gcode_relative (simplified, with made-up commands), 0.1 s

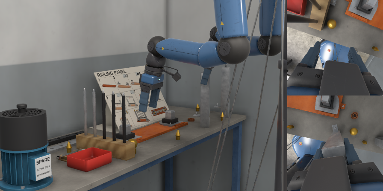R 402 -314 216, 23 10 -97, 38 -92 0, 45. L 370 177 182, 18 3 -98, 16 -99 0, 73. Base. Camera -531 1421 483, 59 -79 -17, -80 -59 -1

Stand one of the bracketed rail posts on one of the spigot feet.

T1 G91 G1 X0.1 Y0.8 Z14.1 A-0.1 B0.0 C-0.3 S34.5
